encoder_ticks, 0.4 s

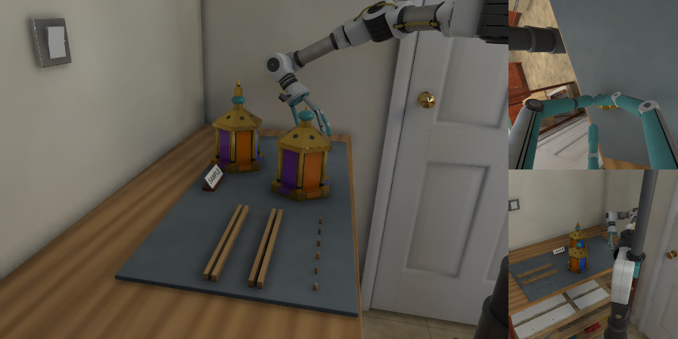R joints 91 97 -127 51 -56 103 -138, 153 -649 64, -29 61 -74, -19 -79 -59, 24, tips 0 -7 199, 6 4 199, -36 21 200. Torso joints 421. Base. Camera 915 326 441, -42 -82 -38, -89 45 2
3080,3147,601,2632,1415,3222,481,24,0,-7,199,6,4,199,-36,21,200,421,0,0,2048

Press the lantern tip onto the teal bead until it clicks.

3038,3123,533,2644,1494,3147,456,23,0,-7,199,5,3,199,-36,20,200,421,0,0,2048
